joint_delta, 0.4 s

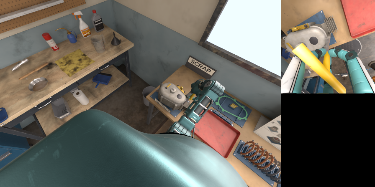R joints -3 28 90 24 -82 155, 577 85 236, 0 8 -100, -82 -57 -5, 7, tips 0 -14 150, 8 5 149, -10 6 149. Torso joints 841. Base. Camera 78 49 900, 36 37 -86, 72 -69 0

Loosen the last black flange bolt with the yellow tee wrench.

R483523470535450369518t500527481i470482472m532482471 B500500500
